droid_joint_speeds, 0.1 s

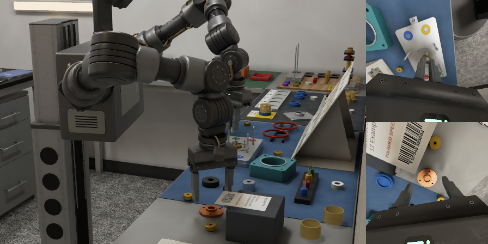R joints 131 55 -137 112 -71 16 20, 457 -437 52, 0 0 -100, -87 -50 0, 74. L joints 128 -5 -119 97 -53 34 -116, 473 -16 103, 0 1 -100, -76 65 1, 10. Torso joints 578. Base. Camera 591 -1594 566, -17 95 -28, 98 17 0

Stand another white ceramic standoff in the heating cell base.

[-0.05, 0.02, -0.01, -0.02, 0.03, -0.03, -0.03, 0.32, -0.12, -0.05, -0.04, -0.01, 0.02, -0.12, 0.02, 0.93, 0.000, 0.000, 0.000, 0.00]
